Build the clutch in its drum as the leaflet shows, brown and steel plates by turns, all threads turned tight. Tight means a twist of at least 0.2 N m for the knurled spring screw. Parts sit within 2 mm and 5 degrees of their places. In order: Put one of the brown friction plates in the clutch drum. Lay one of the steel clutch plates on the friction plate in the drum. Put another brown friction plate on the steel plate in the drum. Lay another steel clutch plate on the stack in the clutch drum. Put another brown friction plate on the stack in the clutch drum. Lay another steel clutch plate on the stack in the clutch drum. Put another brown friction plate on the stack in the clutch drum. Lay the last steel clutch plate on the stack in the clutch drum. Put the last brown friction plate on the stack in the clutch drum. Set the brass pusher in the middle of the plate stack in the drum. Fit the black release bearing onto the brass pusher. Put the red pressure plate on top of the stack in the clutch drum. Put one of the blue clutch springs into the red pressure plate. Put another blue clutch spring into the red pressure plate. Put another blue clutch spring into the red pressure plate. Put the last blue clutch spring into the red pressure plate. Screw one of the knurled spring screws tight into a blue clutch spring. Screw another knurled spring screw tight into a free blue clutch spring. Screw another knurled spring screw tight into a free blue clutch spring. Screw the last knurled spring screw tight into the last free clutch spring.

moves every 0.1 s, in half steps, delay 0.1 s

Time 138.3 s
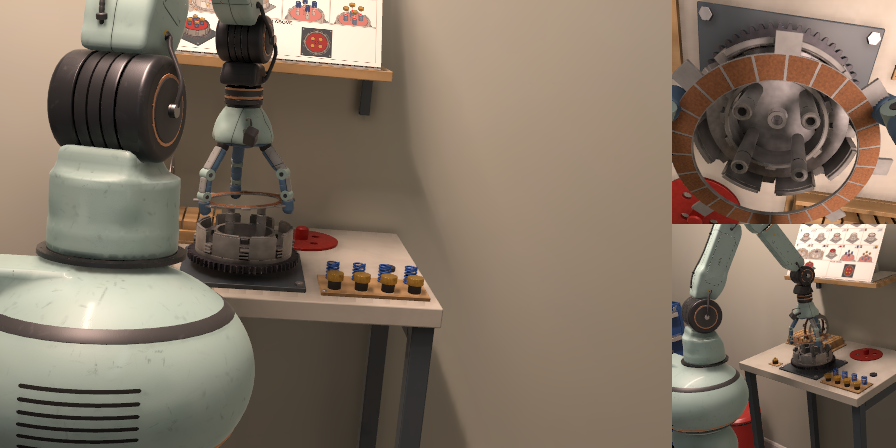C513 R471576599502600500404502529131t500422646i559534649m435537647e453448545

Rt498523504i495491501
Rt498523504
R500500500t498523504m520477503
R500502500t498523504i495490501
R500506500500502500500t498523504
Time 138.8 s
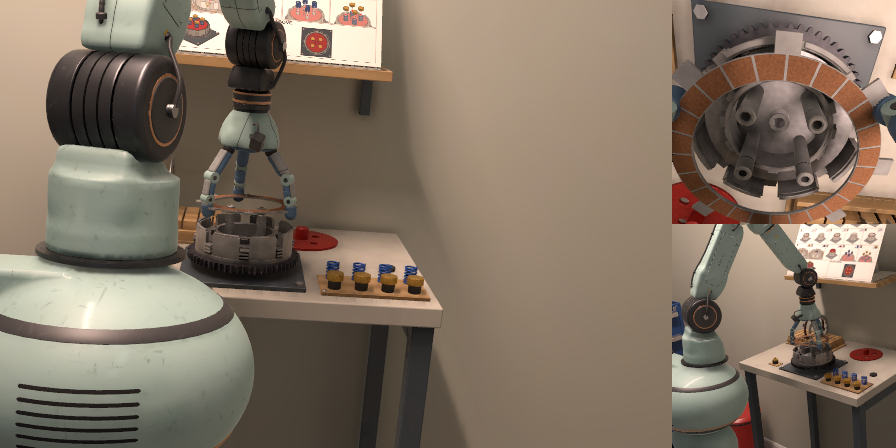C513 R472577599500600500404500529131t500422646i559534648m435537647e455448546

R498512501503502501500t498523504
R498516501504504500500t498523504
R500516500503504501500t498523504
R498512501503502501500t498523504
R498508501503502501500t498523504
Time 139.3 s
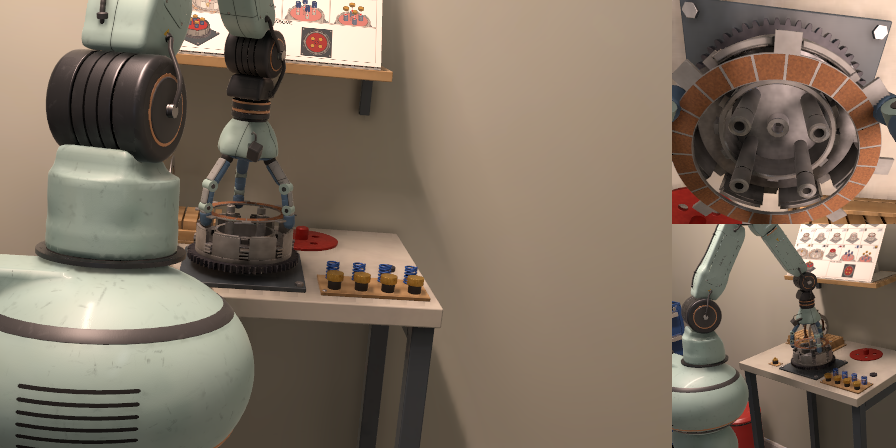C513 R472581599499600502405498531131t500422646i560533648m436538648e455449548

Rt498523504i495491501
Rt498523504
Rt498523504
Rt498523504
Rt499512503i497495501m510490503
Rt500499500i500500501m500500501
Rt500498500i502501500m498501500
Rt500496500i503502500m496501500
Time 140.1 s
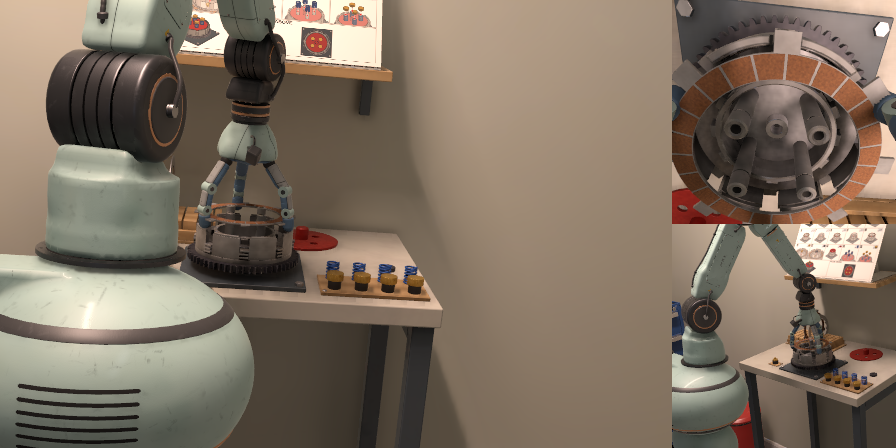C513 R471581599499600503405498532132t500422646i560534648m436539647e455450548

Rt500492498i512507498m490504497
Rt500492496i515509495m488505494
Rt500496498i510506496m494502497
hold
Rt500501501
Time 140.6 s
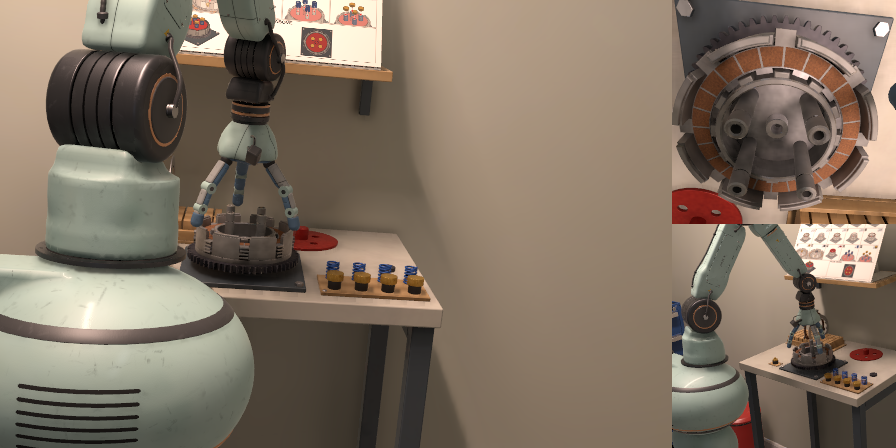C513 R471581599499600503405498532142t500412643i574542645m424544644e455450548

hold
Rt500501500
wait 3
R500490500
R503476501499500503500t500498499i502502498m498501499
R510464507497504512500
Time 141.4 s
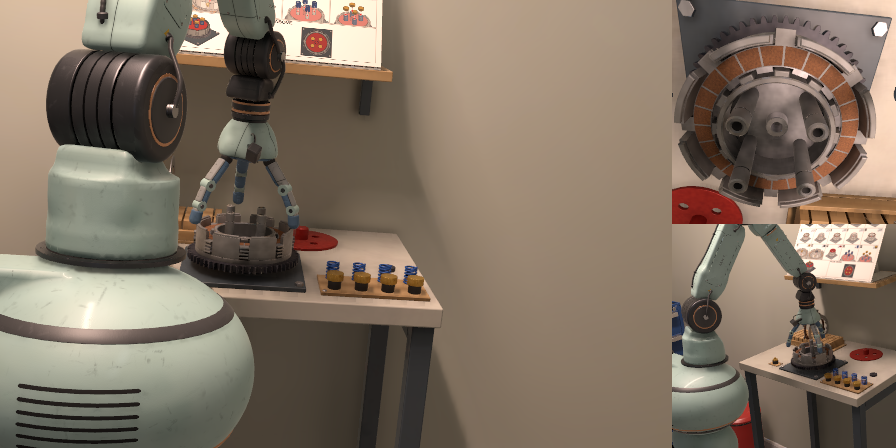C513 R471580599498600503405497532142t500413644i575543644m425543644e455449548

R516460512494510522500
R525468522491514535500
R532476527490516546500
R533480531490518551500
R533482531490520552500
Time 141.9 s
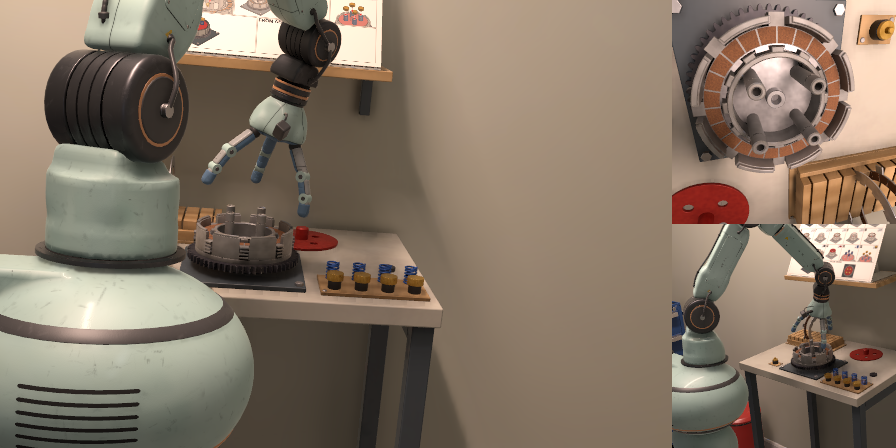C513 R476571604469595498414473543142t500411643i577545642m423544643e463451549

R533484531490520551500
R532484532490518551500
R529486535489518553500
R526490539486518552500
R518492547484518553500
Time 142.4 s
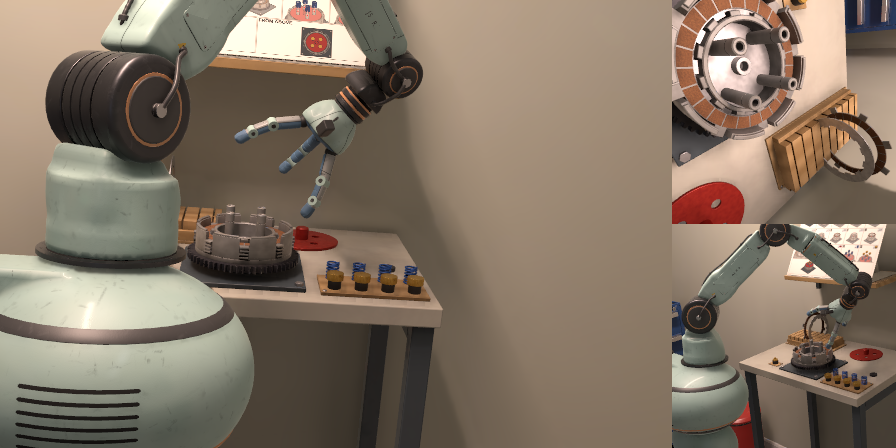C513 R484565613428570498444443560142t500411643i577545642m423544643e483468560

R507496556484516553500
R492502565481512552500
R475506572479510551500
R452512574478508549500
R429520573479504542500
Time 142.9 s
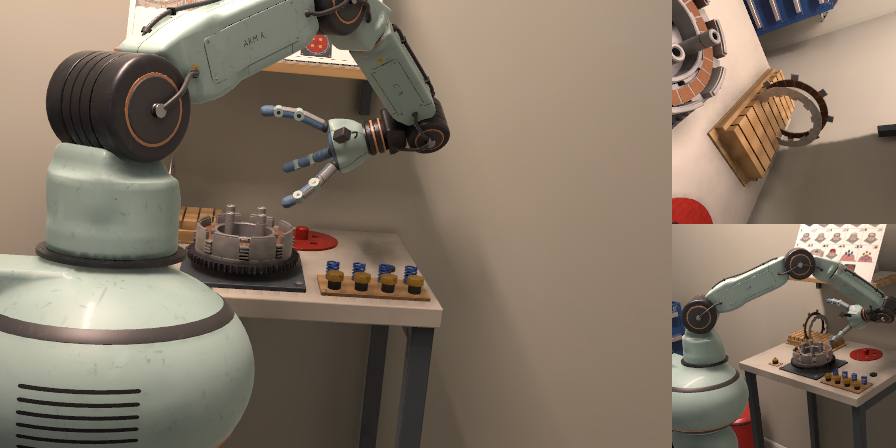C513 R482563630404529499481437576142t500411643i577545642m423544643e496496572

R409528566480498533500
R398536556482496523500
R395542544484494514500
R399544534486492508500
R424536521492494506500
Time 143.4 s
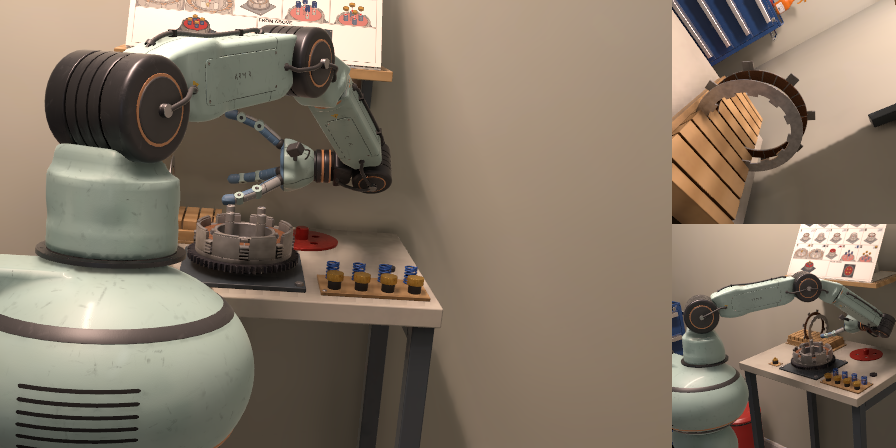C513 R458571645400505493491448585142t500411643i577545642m423544643e487519585

R453524512
R478510505498500501500
R494504501
hold
hold
